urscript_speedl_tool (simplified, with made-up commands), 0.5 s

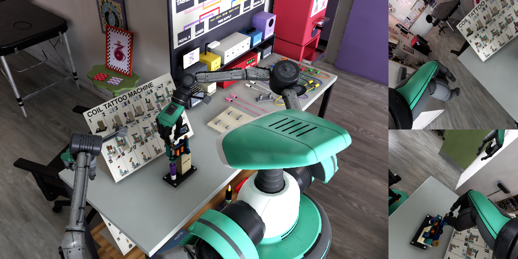R -81 840 934, -1 100 -4, -65 -4 -76, 10, tips 15 29 124, 16 63 126, 7 45 72, -10 41 65, -21 40 57. L -307 750 694, 0 100 0, 61 0 -79, 10, tips 15 -29 124, 15 -64 126, 7 -44 74, -10 -40 66, -21 -39 59. Base. Camera 1950, 0 65 76, 100 0 0

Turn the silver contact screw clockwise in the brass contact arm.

right: speedl(in_tool([0.000, 0.000, 0.000, 0.00, 0.00, 0.00]), a=5)
right: rq_move(255)
right: set_thumb([-0.017, 0.023, -0.001])
right: set_index([0.019, -0.022, -0.002])
right: set_middle([0.000, 0.000, 0.000])
right: set_ring([0.000, 0.000, 0.000])
right: set_little([0.000, 0.000, 0.000])
left: speedl(in_tool([0.000, 0.000, 0.000, 0.00, 0.00, 0.00]), a=5)
left: rq_move(231)
left: set_thumb([0.000, 0.000, 0.000])
left: set_index([0.000, 0.000, 0.000])
left: set_middle([0.000, 0.000, 0.000])
left: set_ring([0.000, 0.000, 0.000])
left: set_little([0.000, 0.000, 0.000])
set_base([0.000, 0.000, 0.000])
